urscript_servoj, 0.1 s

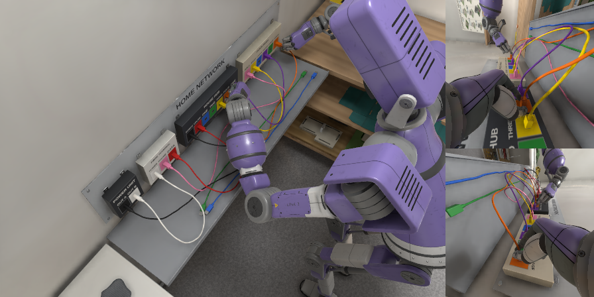R joints 55 53 -7 70 103 -67 -128, 597 -417 116, 78 1 -62, -1 100 1, 0, tips 18 41 124, 18 54 126, 7 45 63, -10 43 56. L joints 67 13 -39 93 47 -53 -68, 616 -58 124, 75 -14 -65, 9 99 -11, 7, tips 17 -32 124, 16 -64 126, 7 -44 68, -10 -41 61. Torso joints 409. Base. Camera 102 661 1077, 35 -45 -82, -82 -58 -3
servoj([0.9606, 0.9322, -0.1151, 1.2249, 1.7931, -1.1771, -2.2258]) # right
rq_move(255) # right
set_thumb([0.018, 0.041, 0.124]) # right
set_index([0.018, 0.054, 0.126]) # right
set_middle([0.007, 0.045, 0.063]) # right
set_ring([-0.010, 0.043, 0.056]) # right
servoj([1.1778, 0.2332, -0.6791, 1.6232, 0.8164, -0.9192, -1.1878]) # left
rq_move(237) # left
set_thumb([0.017, -0.032, 0.124]) # left
set_index([0.016, -0.064, 0.126]) # left
set_middle([0.007, -0.044, 0.068]) # left
set_ring([-0.010, -0.041, 0.061]) # left
set_torso([0.409])
set_base([0.000, 0.000, 0.0000])

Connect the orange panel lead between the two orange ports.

servoj([0.9965, 0.9214, -0.1426, 1.1896, 1.7916, -1.1629, -2.2423]) # right
set_thumb([0.016, 0.054, 0.119]) # right
set_index([0.019, 0.040, 0.120]) # right
set_middle([0.007, 0.044, 0.063]) # right
servoj([1.1806, 0.2310, -0.6796, 1.6102, 0.8219, -0.9149, -1.1949]) # left
rq_move(240) # left
set_thumb([0.016, -0.033, 0.124]) # left
set_index([0.016, -0.061, 0.126]) # left
set_base([0.000, 0.000, 0.0001])
